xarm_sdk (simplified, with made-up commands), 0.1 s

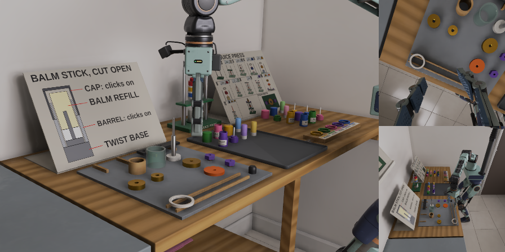R 350 588 182, 0 1 -100, 65 -76 0, 70. Base. Camera -300 1336 441, 65 -72 -26, -74 -67 1
arm.set_servo_cartesian([350.3, 587.9, 181.8, -179.7, -0.2, 40.2])
arm.set_gripper_position(432)
base.move(0.0, 0.0, 0.0)

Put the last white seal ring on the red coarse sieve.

arm.set_servo_cartesian([350.7, 587.6, 181.8, -179.7, -0.2, 40.2])
base.move(-23.3, 19.3, -0.1)
